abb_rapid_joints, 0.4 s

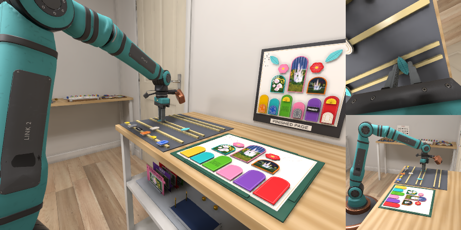R joints 12 9 104 0 67 34, 710 -137 22, 0 0 -100, 72 69 0, 25. Base. Camera -111 -457 249, 93 29 -23, 30 -96 1
MoveAbsJ [12.0,9.0,103.5,0.2,67.5,34.4], vmax, fine, tool0;
g_MoveTo 24.9;
Set_base [0.0,0.0,0.0];

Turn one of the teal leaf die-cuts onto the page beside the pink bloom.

MoveAbsJ [12.2,8.6,102.6,0.3,68.8,34.2], vmax, fine, tool0;
g_MoveTo 20.1;
Set_base [0.0,-0.3,0.0];
